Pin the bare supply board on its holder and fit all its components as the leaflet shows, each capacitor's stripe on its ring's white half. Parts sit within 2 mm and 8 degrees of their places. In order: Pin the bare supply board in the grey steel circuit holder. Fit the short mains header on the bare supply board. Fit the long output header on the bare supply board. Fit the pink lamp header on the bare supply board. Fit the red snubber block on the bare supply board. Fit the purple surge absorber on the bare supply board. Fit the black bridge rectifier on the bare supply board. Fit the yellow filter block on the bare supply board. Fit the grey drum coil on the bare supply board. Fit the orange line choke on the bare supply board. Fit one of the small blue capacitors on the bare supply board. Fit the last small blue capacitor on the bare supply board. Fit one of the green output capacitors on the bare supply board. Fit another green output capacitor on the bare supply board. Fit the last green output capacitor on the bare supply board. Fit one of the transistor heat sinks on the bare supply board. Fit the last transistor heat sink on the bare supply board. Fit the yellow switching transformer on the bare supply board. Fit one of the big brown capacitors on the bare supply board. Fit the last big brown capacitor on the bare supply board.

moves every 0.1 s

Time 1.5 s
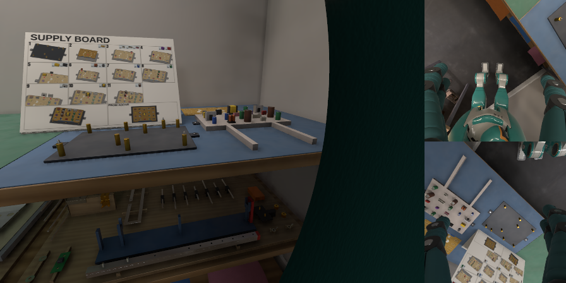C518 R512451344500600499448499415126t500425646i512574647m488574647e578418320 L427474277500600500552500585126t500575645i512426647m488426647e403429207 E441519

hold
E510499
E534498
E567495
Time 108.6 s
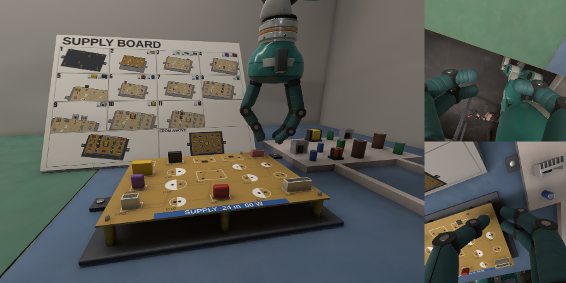C515 R528517334500600499600500493014t500484646i512515647m488515647e596451303 L412484251500600500589500546043t500531630i512471630m488471631e377427185 E489515

R523501551
R522501551
R521502550
R520502548e484502508
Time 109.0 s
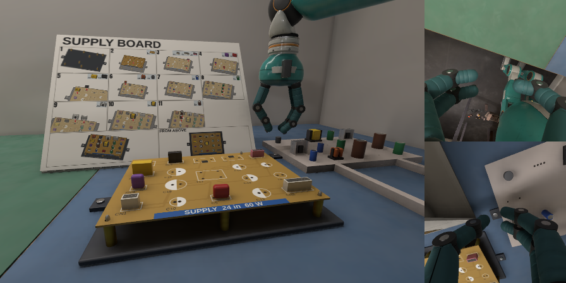C515 R538518357499600499600501494014t500484646i512515647m488515647e593454305 L412484251500600500589500546043t500531630i512471630m488471631e377427185 E489515

R518503543501499499500e483504508
R512508530e486507507
R506513515
R502507507501500500500
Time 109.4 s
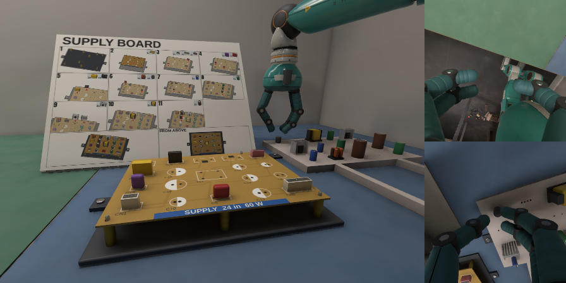C515 R542520368500600500600500495014t500484646i512515647m488515647e587456308 L412484251500600500589500546043t500531630i512471630m488471631e377427184 E489515

hold
hold
hold
R500505499
R500509499
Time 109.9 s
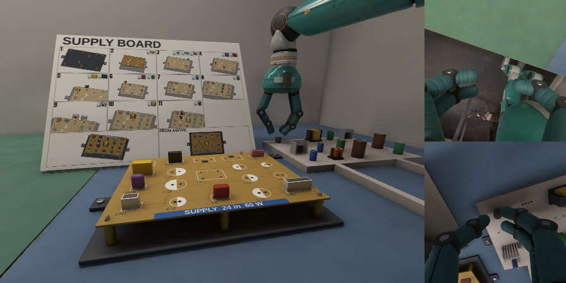C515 R542522368500600500600500495014t500484646i512515647m488515647e587457308 L412484251500600500589500546043t500531630i512471630m488471631e377427185 E489515

R500512500
R500511500
R500506500
hold
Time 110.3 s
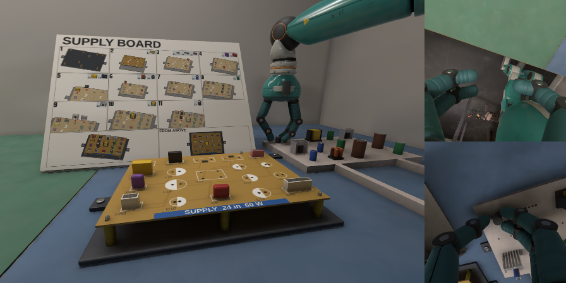C515 R542526368500600500600500495014t500484646i512515647m488515647e587459308 L412484251500600500589500546043t500531630i512471630m488471631e377427185 E489515

R500500500
hold
Rt500505500i500496500m500495500
Rt500506500i500495500m500494500
Rt500506500i500495500m500494500
Rt500506500i500495500m500494500
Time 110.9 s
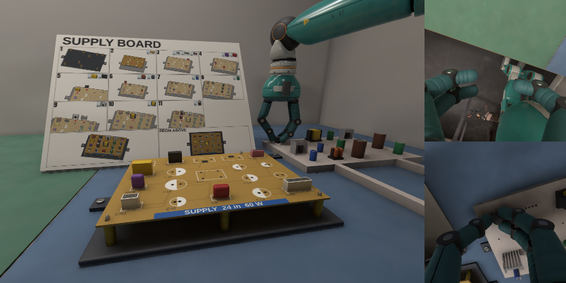C515 R542526368500600500600500495006t500488646i512512647m488511647e587459308 L412484251500600500589500546043t500531630i512471630m488471631e377427185 E489515

Rt500501499i500495500m500499499
Rt500504498i500498499m500496498
R500499500t500506497i500497498m500495497
R500491500i500498498m500496498
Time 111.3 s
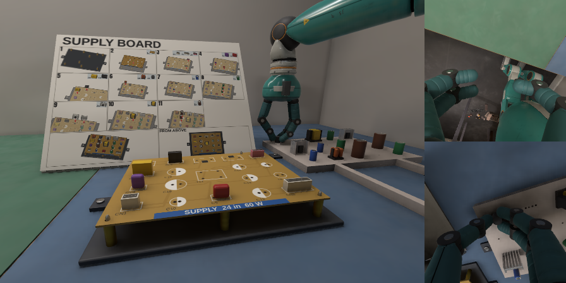C515 R542526368500600500600500495004t500489646i512510647m488510647e587459308 L412484251500600500589500546043t500531630i512471630m488471631e377427185 E489515

R499482496t500505498i500498499m500497499
R496479482
R493481465m500496499
R490488453
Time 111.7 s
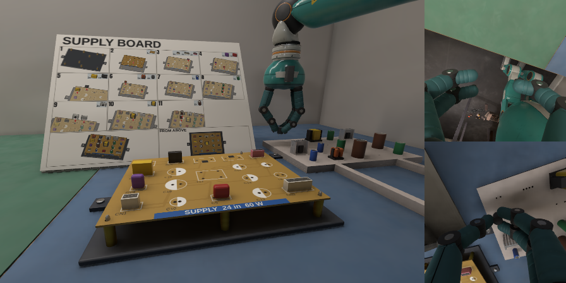C515 R541519362500600500600500495004t500490646i512511647m488510647e593454306 L412484251500600500589500546043t500531630i512471630m488471631e377427184 E489515

R488495447
R486498444i500496498m500495498e519491489
R485498444t500505498e513491490
R482498444e507493494
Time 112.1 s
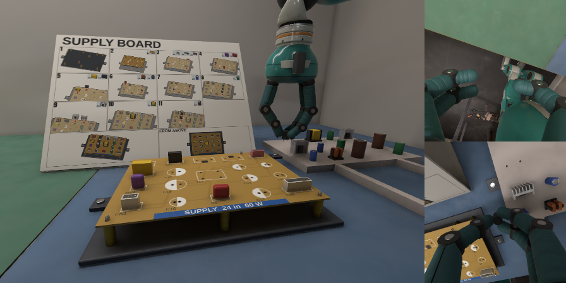C515 R535516336500600501600500495003t500490646i512510646m488510647e601450300 L412484251500600500589500546043t500531630i512471630m488471631e377427185 E489515

R480498446i500497499e500493498
R478498450e495495502
R479501455
R485506469
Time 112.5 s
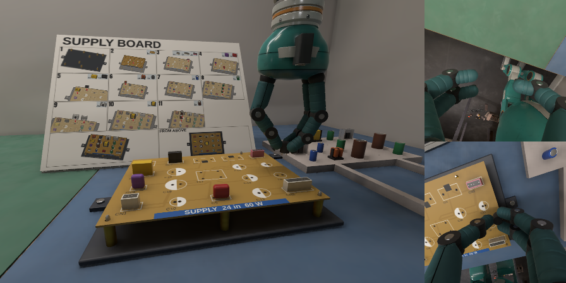C515 R526516313500600500600500494003t500490646i512510646m488510647e600448301 L412484251500600500589500546043t500531630i512471630m488471631e377427185 E489515

R491510483
R496509492
hold
hold
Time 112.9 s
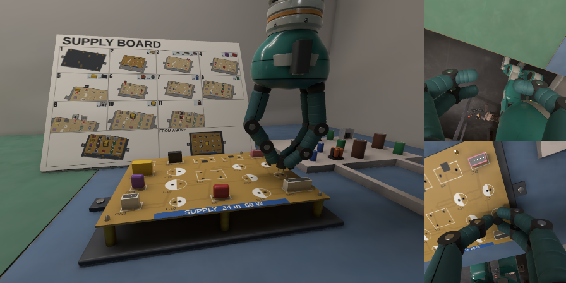C515 R524519308500600500600500494003t500490646i512510646m488510647e598449302 L412484251500600500589500546043t500531630i512471630m488471631e377427185 E489515

hold
R500501500500497500500
R500503499500494500500
R499504499500495500500
R499504500
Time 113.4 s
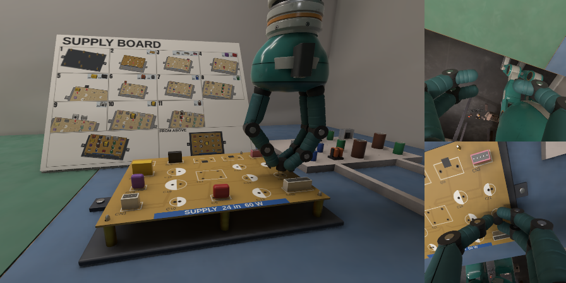C515 R524520308500600500600500500003t500490646i512510646m488510647e598450302 L412484251500600500589500546043t500531630i512471630m488471631e377427185 E489515

R500505500
R500506500
R500504500
hold
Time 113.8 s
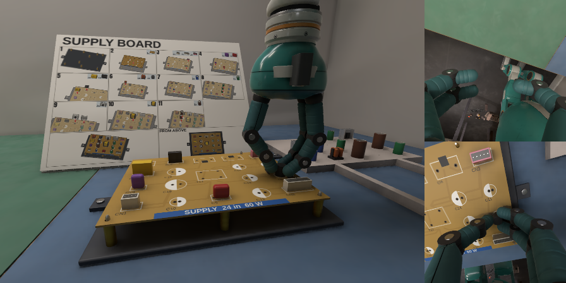C515 R524522308500600500600500501003t500490646i512510646m488510647e598451303 L412484251500600500589500546043t500531630i512471630m488471631e377427185 E489515

hold
Rt500502499i500498499m500498499
Rt500501500i500499500m500499500
Rt500498500i500502500m500502500
Rt500497500i500503500m500503500
Rt500496500i500505500m500504500
Rt500494500i500507500m500507500
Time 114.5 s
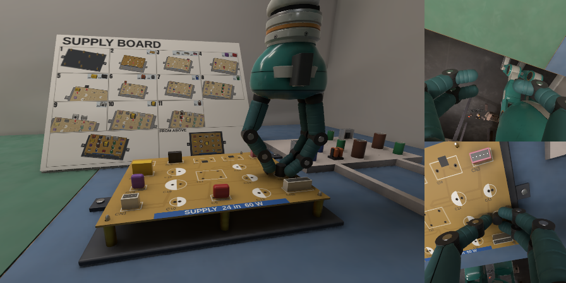C515 R524522308500600500600500501009t500486646i512513646m488513647e598451303 L412484251500600500589500546043t500531630i512471630m488471631e377427185 E489515

Ri500504500m500505500
hold
Rm500501500
hold
R501496500
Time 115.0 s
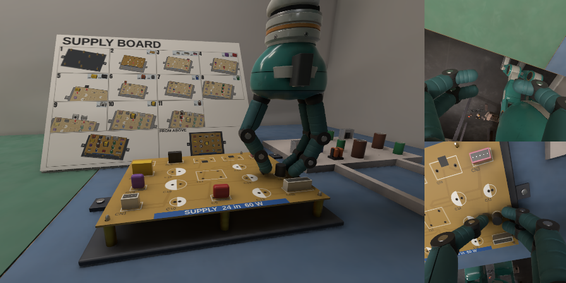C515 R524522308500600500600500501018t500482646i512517646m488517647e598451303 L412484251500600500589500546043t500531630i512471630m488471631e377427185 E489515

R502488501500498500500
R509484507500491500500
R521486515500480500500
R530491521500472500500
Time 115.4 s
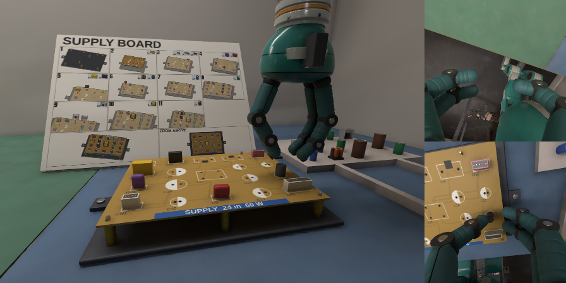C515 R528516312500600500599500516018t500482646i512517646m488517647e602449299 L412484251500600500589500546043t500531630i512471630m488471631e377427185 E489515

R534496525500467500500e522497483
R535500525500465499500
R535501525501465499500
R535501525500465500500
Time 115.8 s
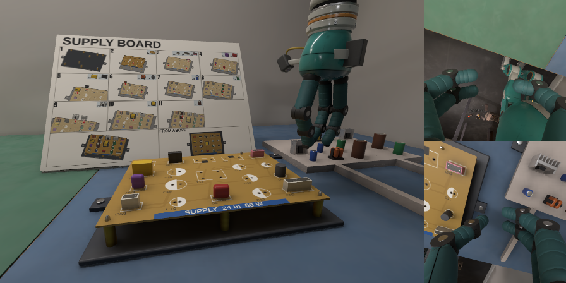C515 R543516323500600500578500562018t500482646i512517646m488517647e612449292 L412484251500600500589500546043t500531630i512471630m488471631e377427184 E489515

R535500525500465500500
R535501525501465500500
R534503525501466500500
R527506520500473499500
